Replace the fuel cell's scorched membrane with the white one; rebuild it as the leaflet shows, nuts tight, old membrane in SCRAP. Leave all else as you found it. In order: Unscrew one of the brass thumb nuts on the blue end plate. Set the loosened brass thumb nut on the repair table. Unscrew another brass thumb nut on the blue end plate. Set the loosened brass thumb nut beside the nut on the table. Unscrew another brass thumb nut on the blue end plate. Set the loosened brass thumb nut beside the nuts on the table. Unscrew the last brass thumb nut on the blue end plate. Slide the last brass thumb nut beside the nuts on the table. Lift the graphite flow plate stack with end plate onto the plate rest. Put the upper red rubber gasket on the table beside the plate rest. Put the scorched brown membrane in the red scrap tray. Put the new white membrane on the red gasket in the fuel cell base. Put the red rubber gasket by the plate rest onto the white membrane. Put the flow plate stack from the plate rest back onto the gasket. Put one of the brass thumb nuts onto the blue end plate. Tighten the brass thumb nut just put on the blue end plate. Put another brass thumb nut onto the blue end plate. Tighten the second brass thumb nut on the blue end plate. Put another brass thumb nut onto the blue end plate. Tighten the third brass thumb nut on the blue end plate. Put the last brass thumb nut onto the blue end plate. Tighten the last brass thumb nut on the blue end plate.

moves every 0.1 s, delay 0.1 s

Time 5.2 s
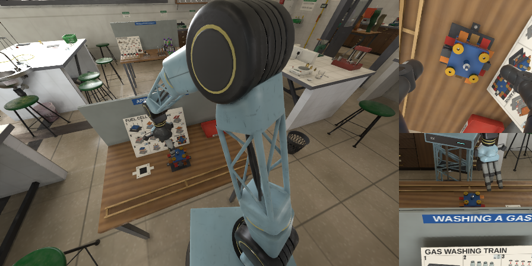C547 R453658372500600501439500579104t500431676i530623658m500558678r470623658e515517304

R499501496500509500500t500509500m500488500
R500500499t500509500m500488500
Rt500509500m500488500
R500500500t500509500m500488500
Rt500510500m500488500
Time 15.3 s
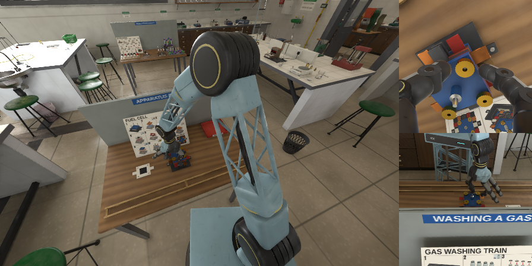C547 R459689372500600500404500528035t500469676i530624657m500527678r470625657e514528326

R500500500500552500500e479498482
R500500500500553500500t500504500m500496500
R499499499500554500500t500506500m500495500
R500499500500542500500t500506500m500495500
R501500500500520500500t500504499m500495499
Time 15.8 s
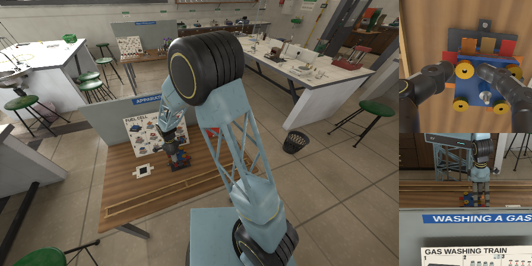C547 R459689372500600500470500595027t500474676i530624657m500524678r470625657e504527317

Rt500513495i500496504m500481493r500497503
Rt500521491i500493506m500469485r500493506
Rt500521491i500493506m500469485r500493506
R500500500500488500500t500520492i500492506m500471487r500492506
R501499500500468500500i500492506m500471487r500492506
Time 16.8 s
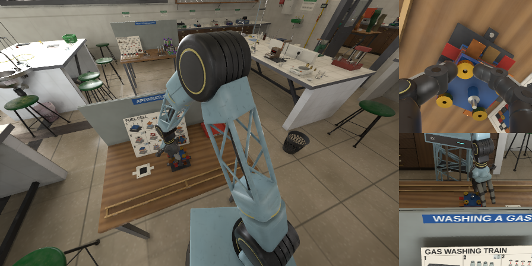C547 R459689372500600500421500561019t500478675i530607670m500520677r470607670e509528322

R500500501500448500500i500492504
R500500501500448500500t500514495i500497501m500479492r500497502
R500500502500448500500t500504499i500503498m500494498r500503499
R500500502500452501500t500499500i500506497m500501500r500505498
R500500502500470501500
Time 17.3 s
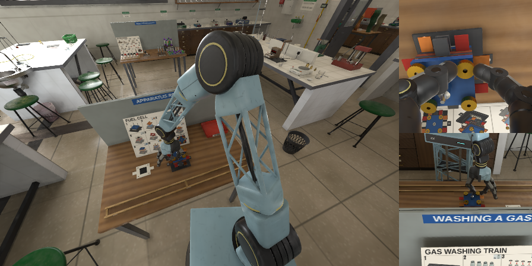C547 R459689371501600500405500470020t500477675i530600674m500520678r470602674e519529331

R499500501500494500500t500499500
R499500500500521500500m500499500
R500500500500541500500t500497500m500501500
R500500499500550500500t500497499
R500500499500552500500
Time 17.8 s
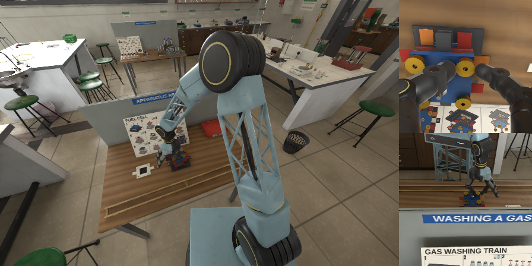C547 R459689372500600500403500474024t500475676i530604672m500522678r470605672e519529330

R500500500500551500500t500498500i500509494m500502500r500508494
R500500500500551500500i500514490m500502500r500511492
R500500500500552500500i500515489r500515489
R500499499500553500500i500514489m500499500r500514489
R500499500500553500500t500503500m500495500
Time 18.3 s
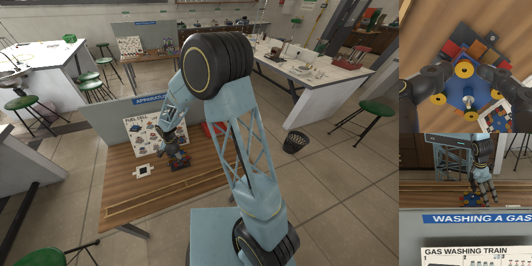C547 R459689372500600500424500565029t500472675i530616664m500525678r470615665e509528322

R500500500500553500500t500504500i500505496
R500500500500537500500m500496500
Rt500504500
R501500500500486500500t500507498i500498502m500488496r500499501
R500500500500462500500t500518493i500493506m500471487r500494505
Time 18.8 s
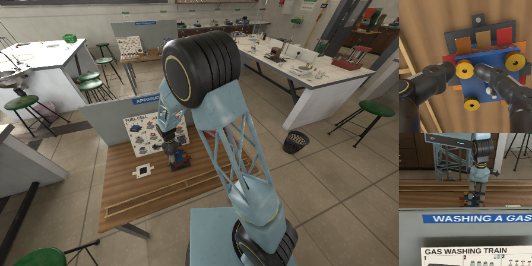C547 R459689372500600500487500599022t500475676i530625657m500521678r470624657e502527316

R501500500500449500500t500526488i500493506m500459477r500493506
R501500500500445500500t500523489i500493506m500464480r500492506
R501500500500446500500t500522491i500492506m500467483r500492506
R501499500500448500500t500519492i500492506m500469485r500492506
R501499501500449500500t500518493i500492506m500470486r500492505
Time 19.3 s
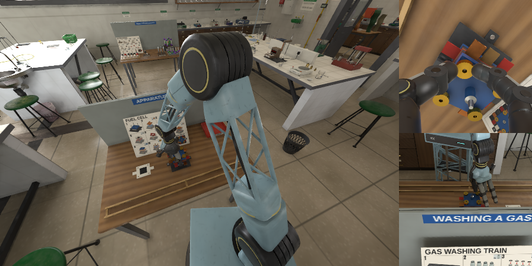C547 R459689372500600500416500554017t500478675i530617664m500518677r470616664e510528324

R501500501500448500500i500492505m500471486r500492505e516503513
R501500501500448501500t500509497i500498501m500485494r500498501
R500500501500449501500t500500499i500504497m500499500r500505497
R500500502500459500500t500499500m500501500
R500500501500479500500
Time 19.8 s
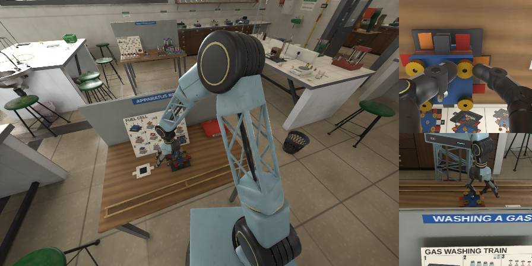C547 R459689371500600500407500462019t500477675i530609669m500519678r470609669e520529331

R500500500500505500500t500499500m500499499
R500500500500530500500t500499500m500500499
R500500500500546500500t500496500m500501499
R500500500500551500500m500502500
R500500500500552500500m500502500
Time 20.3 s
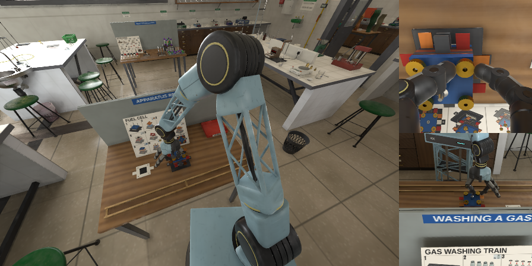C547 R459689372500600500404500472022t500475675i530613666m500521678r470613666e518529330

R500500500500552500500t500499500m500501500
R500500500500551500500i500504497m500502500r500504497
R501499499500552500500t500500501i500508494m500502501r500508494
R500499499500553500500i500511491m500499501r500511491
R500500500500553500500t500503501m500496501
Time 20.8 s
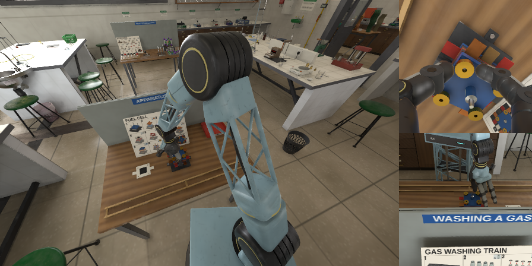C547 R459689372500600500429500571028t500472675i530616664m500524678r470616664e508528321

R500500500500548500500t500504501m500495500
R500500500500529500500t500504500
R500500500500504500500t500501500m500497499
R500500500500475500500t500510496i500498502m500483493r500496503
R500500500500455500500t500518493i500494505m500471487r500493506
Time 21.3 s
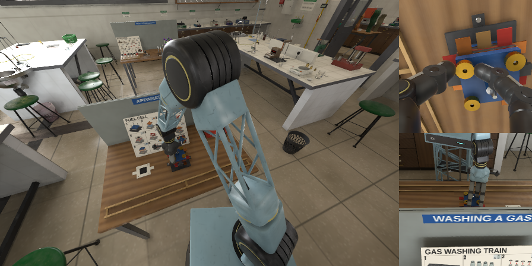C547 R459689372500600500487500599023t500475676i530624657m500521679r470624657e503527317

R501499500500447500500t500520492i500491508m500469486r500492506
R501499500500446500500i500491507m500471487r500492506
R501499500500447500500t500518493i500492506m500472488r500492506
R501499500500448500500t500516494i500492506m500475489r500492505
R501500500500449500500t500515495i500492505m500476490r500492505
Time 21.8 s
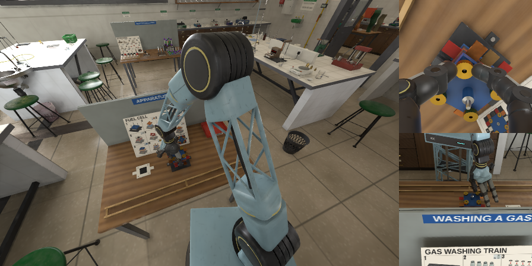C547 R459689372500600500417501556018t500477675i530615665m500518677r470615664e511528324

R501500501500449501500t500511496m500481493
R501499501500449501500t500504499i500501499m500493498r500501500
R501500501500450500500t500500499i500506496m500499500r500505497
R500500501500466500500t500499500m500500499
R500500501500488500500t500499500m500500499
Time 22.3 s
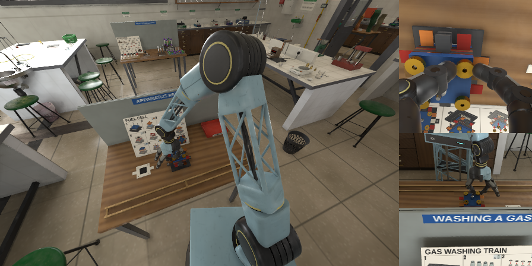C547 R459689371500600500410500456020t500476675i530610669m500520678r470610668e521530332

R500500500500516500500t500499500m500500499
R500500500500539500500t500497500m500501500
R500500500500550500500t500496500m500503500
R500500500500552500500t500496500e479495482
R500500500500551500500
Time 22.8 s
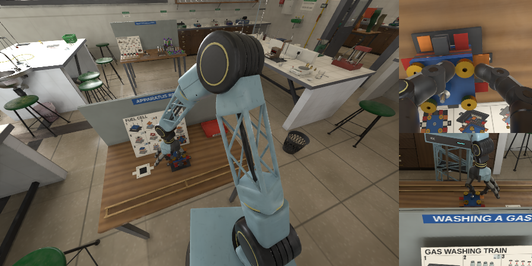C547 R459689372500600500401500489025t500474675i530613667m500522678r470612666e518529329

R500499500500551500500t500499500i500505496m500503500r500505497
R501500500500552500500t500501500i500508493m500502500r500508494
R500500499500552500500t500501500i500509493r500509493
R500500499500553500500t500502500i500509493m500496500r500508493
R500499500500553500500t500504500m500495500
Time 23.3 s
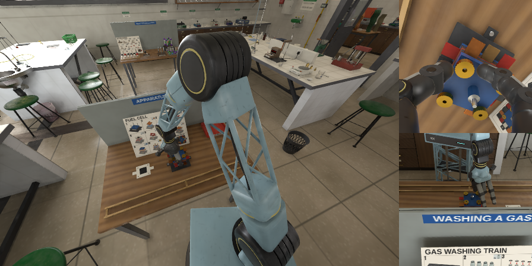C547 R459689372500600500435500576030t500472675i530619661m500526678r470619661e507528321

R500499500500542500500m500495500
R500500500500520500500t500504501m500497500
Rt500501501m500499500
Rt500511496i500498502m500480492r500497503
Rt500524489i500495505m500463481r500494505
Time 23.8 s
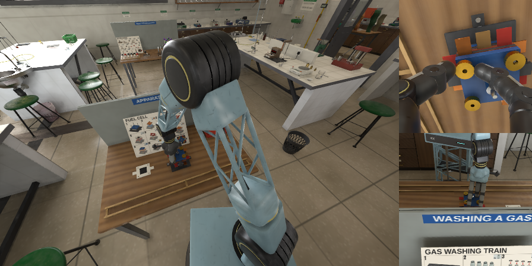C547 R459689372500600500488500599023t500475676i530625657m500522678r470624657e502527316

R500500500500488500500t500526487i500490508m500460478r500493506
R500499500500468500500t500524489i500491507m500463481r500492506
R501499500500454500500t500522491i500492506m500465483r500492506
R502499501501449500500i500492506m500466483r500492506
R502499501501447500500t500521491i500492505m500467484r500492505
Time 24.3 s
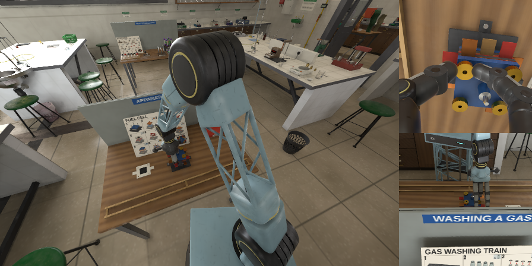C547 R459689371500600499450500587018t500477675i530615665m500519677r470615664e506527319

R501499501500447500500i500492505r500492505
R501499502500448500500t500520492i500493504m500468485r500492505
R501499502500448500500i500493504r500492505
R501500502500448500500t500514495i500496502m500477491r500495502
R500500503500448500500t500504499i500501499m500493498r500502499
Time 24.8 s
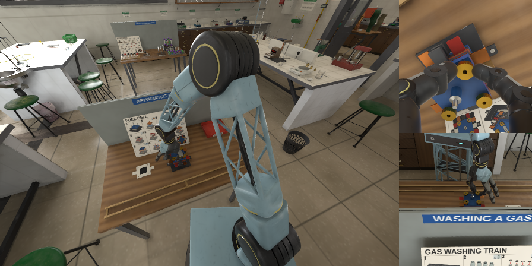C547 R459689371500600500400500508018t500477675i530604672m500519677r470604672e515528327

R500499502500451500500t500499500i500505497m500499500r500506497
R500500502500470501500m500501500
R500500501500493501500t500499499
R500500500500520500500t500499500i500501500m500500499
R500500500500541500500t500497500m500502499
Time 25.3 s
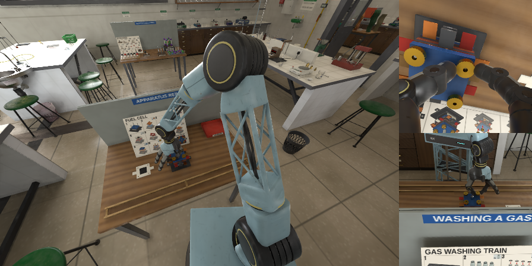C547 R459689372500600500415500447022t500476675i530606671m500521678r470607670e522530333

R500500500500550500500
R500500500500552500500t500497500
R500500500500552500500i500502499m500501500r500502498
R500500500500551500500t500499500i500510493m500502500r500509493
R500499499500552500500i500510493m500502501r500513491
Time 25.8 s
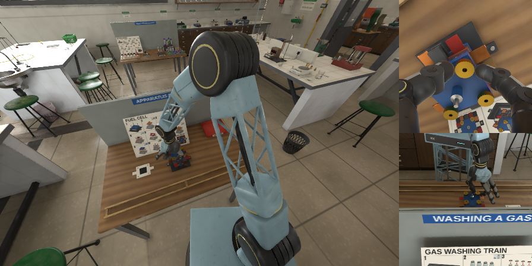C547 R459689372500600500405500531027t500473675i530607671m500523677r470608670e513528326

R500499499500553500500t500499501i500515488r500515488
R500500500500553500500t500502501m500497501
R500500500500552500500t500503500m500496500
R500500500500537500500t500505500i500503497m500495500
Rt500505500
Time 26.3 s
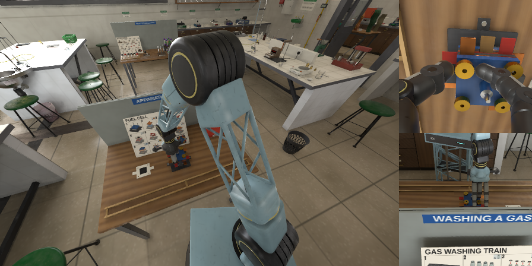C547 R459689372500600500474500596026t500473676i530624658m500523678r470620661e504527318

R501500500500486500500t500508497i500499500m500487495r500504496e501500502
R501500500500461500500t500520492i500494505m500468485r500501499
R501500500500449500500t500529486i500493506m500455474r500497502
R501499501500446500500t500526488i500492506m500459478r500495504
R501499501500446500500i500492506m500461479r500494504
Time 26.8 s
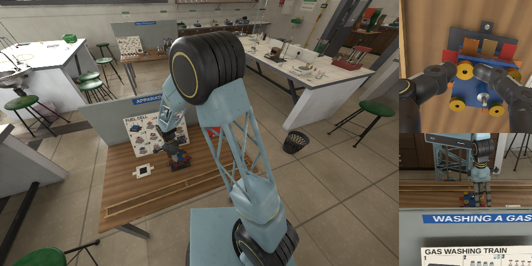C547 R459689372500600500444500583019t500477675i530620661m500519677r470617664e506528320

R501499501500447500500t500524490i500492506m500463481r500497502
R501499501500448500500t500523490i500492505m500465482r500498501
R501499502500448500500t500522491i500492505m500466483r500501499
R501499502500448500500t500511496i500498501m500482493r500502499
R500499502500448501500t500499500i500505497m500499500r500503498
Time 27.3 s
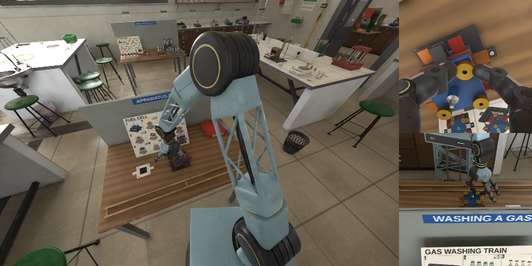C547 R459689371500600499400500500019t500477675i530608669m500519677r470605672e516529328

R500499502500458501500m500500499
R500500502501479500500m500500499
R500500501500505500500t500499500m500499500
R500500500500530500500m500499500
R500500500500546500500t500497500m500501500
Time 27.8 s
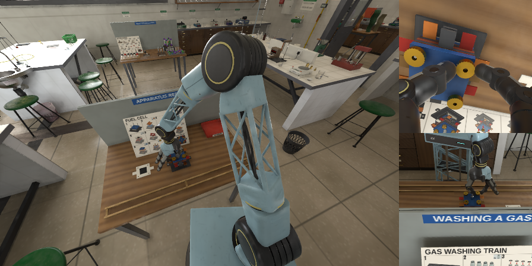C547 R459689372500600500413500450023t500475675i530612667m500522678r470604673e521530333

R500500499500551500500m500501499
R500499500500551500500t500499500i500501499r500505497
R500499500500551500500i500506495m500503500r500508495
R499500500500552500500t500499500i500509493r500514490
R500500500500552500500i500509493r500510493
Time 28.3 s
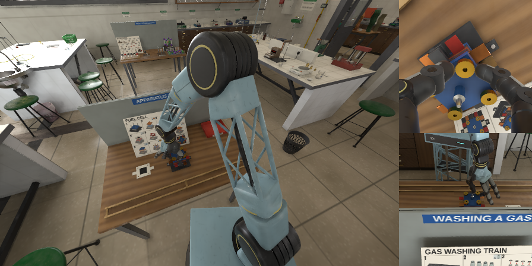C547 R459689372500600500408500538027t500473675i530614665m500524677r470607671e512528325

R501500500500553500500t500501501i500508494m500499501r500514489
R501499499500554500500t500504501m500496501
R500499499500548500500
R500500500500528500500t500505500m500495500
R500500500500504500500t500510497i500498502m500486495r500498501
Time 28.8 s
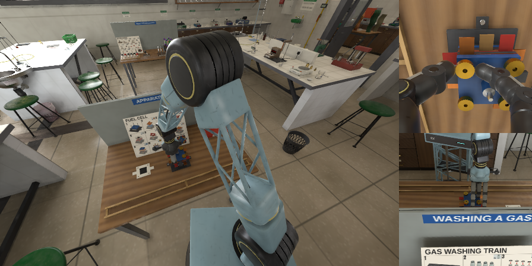C547 R460689372500600500479500598024t500475676i530625657m500522678r470624658e503527317

R500500500500476500500t500517493i500494505m500474489r500494505
R500500500500455500500t500518493i500491508m500473488r500493506
R500500500500446500500t500514495i500492507m500478491r500492506
R500499500500445500500t500512495i500492506m500481492r500492506
R500499501500447500500t500511496i500492506m500483493r500492506
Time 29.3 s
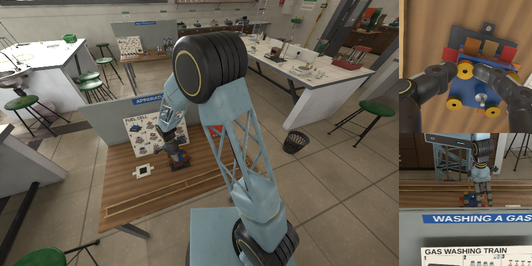C547 R459689372500600500437500578018t500478675i530618663m500519678r470618663e507528321

R500500501500448500500t500509496i500493505m500485494r500492505
R500500501500449500500t500509497m500486495r500492505
R500499501500449500500t500508497m500489496
R500499501500449501500t500503499m500496499r500502499
R500500501500451501500t500501500i500503498m500501500r500505497
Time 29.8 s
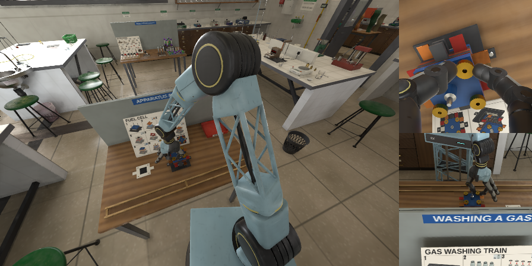C547 R459689372501600500400501492019t500477676i530607671m500519678r470606671e517529329

R500500501500467500500t500499500i500503498
R500500501500488500500
R500500500500516500500t500499500m500500499
R500500500500539500500t500497500m500502500
R500500499500549500500t500496500m500503500
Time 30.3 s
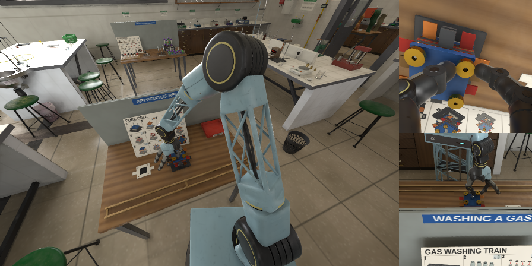C547 R459689372500600500411500454023t500475676i530608671m500522678r470611668e521530333

R500500499500551500500t500497500m500503500
R500499500500552500500i500503498r500502499e480496482
R500499500500552500500i500508494m500502500r500508494
R500500500500552500500i500511492r500510492
R501500500500552500500i500508494r500510492
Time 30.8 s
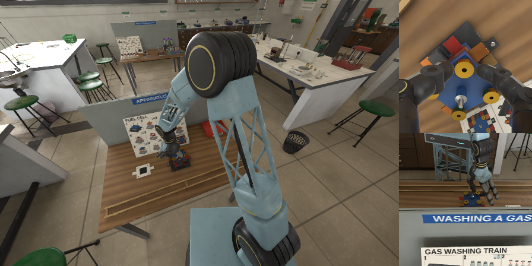C547 R459689372500600500411500546029t500472676i530610669m500525678r470613666e511528324

R500500500500553500500t500504500i500513489m500496500r500508493
R500500499500553500500t500505500m500495500r500505496
R500500499500541500500t500505500
R500499500500520500500t500504499i500504496m500495499
R500500501500505500500t500513495i500500499m500481492r500495504
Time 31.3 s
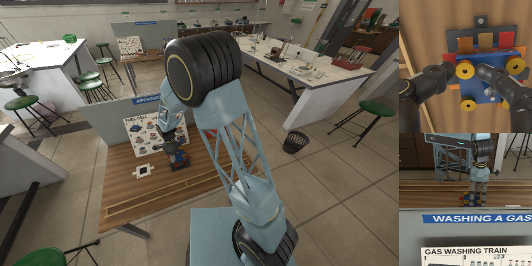C547 R459689372500600500478500598024t500475676i530621660m500522678r470625657e503527317

R500500500t500522490i500496503m500467484r500493506
Rt500524489i500494505m500466483r500493506
R500499500500488500500t500523490i500494504r500492506
R500499500500468500500t500523490i500496503r500492506
R500499500500453500500i500496503r500492506
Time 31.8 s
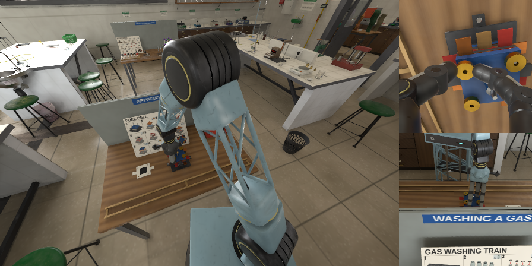C547 R459689372500600500482500598018t500478675i530613667m500519677r470617663e503528317

R501499500500448500500i500494504r500492505
R501499501500448500500i500497502r500492505
R500499501500449500500m500468484r500492505
R500499501500449500500t500522491i500499501r500492505
R500499501500449500500
